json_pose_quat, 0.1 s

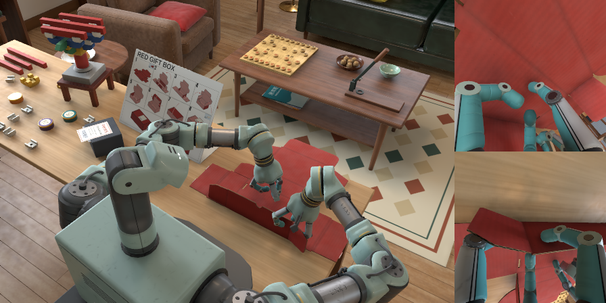R 507 -64 780, -4 29 -96, 32 91 26, 34, tips 0 -25 132, 27 11 133, -19 11 132. L 593 47 760, 9 -27 -96, 97 -20 14, 12, tips 0 5 149, 16 -10 108, -16 -10 108. Base. Camera -249 -412 1806, 59 46 -67, 62 -79 0
{"right": {"position": [0.507, -0.064, 0.780], "rotation": [0.045, -0.160, -0.976, -0.142], "gripper": 0.034, "thumb": [0.000, -0.025, 0.132], "index": [0.027, 0.011, 0.133], "middle": [-0.019, 0.011, 0.132]}, "left": {"position": [0.593, 0.047, 0.760], "rotation": [0.133, 0.771, 0.620, -0.051], "gripper": 0.012, "thumb": [0.000, 0.005, 0.149], "index": [0.016, -0.010, 0.108], "middle": [-0.016, -0.010, 0.108]}, "base": [0.000, 0.000, 0.000]}

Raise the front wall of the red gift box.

{"right": {"position": [0.521, -0.063, 0.764], "rotation": [0.094, -0.181, -0.962, -0.184], "gripper": 0.032, "index": [0.022, 0.012, 0.132]}, "left": {"position": [0.588, 0.048, 0.744], "rotation": [0.121, 0.771, 0.623, -0.058], "thumb": [0.000, 0.004, 0.149], "middle": [-0.017, -0.010, 0.109]}}
